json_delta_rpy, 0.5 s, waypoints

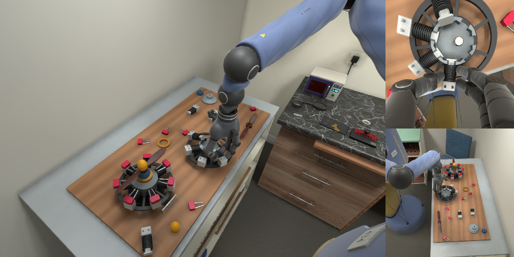R 561 -174 78, 0 0 -100, -18 -98 0, 23, tips 0 -22 175, 15 22 177, -15 23 178. Base. Camera 249 267 672, 54 -51 -66, -66 -75 4

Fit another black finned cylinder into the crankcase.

{"arm": {"position": {"x": -9.6, "y": 24.9, "z": 38.6}, "rotation": {"roll": -0.1, "pitch": -0.2, "yaw": -1.8}, "grip": 0.34, "thumb": {"thumb_x": 0.0, "thumb_y": -15.0, "thumb_z": 1.1}, "index": {"index_x": 0.0, "index_y": 13.6, "index_z": 1.0}, "middle": {"middle_x": 0.0, "middle_y": 12.6, "middle_z": 0.0}}}
